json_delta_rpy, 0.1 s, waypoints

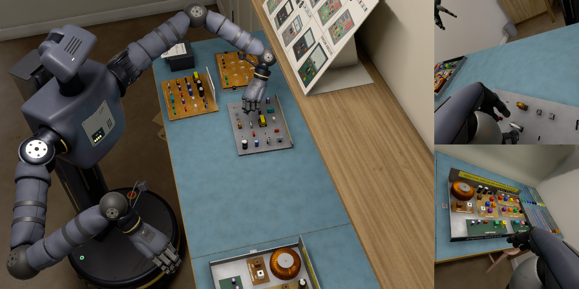R 544 -277 224, 0 0 -100, 100 0 0, 96, tips 15 -12 123, 21 106 124, 4 106 125, -13 107 122, -28 104 102. L 445 467 79, -1 -4 -100, 5 100 -4, 12, tips 15 -28 125, 15 -66 125, 7 -44 75, -10 -40 66, -21 -39 59. Base. Camera 1069 -729 1486, -35 53 -77, 87 50 -6

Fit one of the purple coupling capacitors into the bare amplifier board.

{"right": {"position": {"x": 0.3, "y": -0.3, "z": -0.1}, "rotation": {"roll": -0.1, "pitch": 0.0, "yaw": 0.0}}, "left": {"position": {"x": -20.0, "y": 22.4, "z": -1.0}, "rotation": {"roll": 0.2, "pitch": -0.1, "yaw": 22.1}, "thumb": {"thumb_x": 0.2, "thumb_y": 0.1, "thumb_z": 0.0}, "index": {"index_x": -0.2, "index_y": -0.3, "index_z": 0.0}, "middle": {"middle_x": 0.0, "middle_y": 0.1, "middle_z": 0.0}, "ring": {"ring_x": -0.1, "ring_y": -0.2, "ring_z": -0.4}, "little": {"little_x": 0.6, "little_y": -0.2, "little_z": -0.9}}}
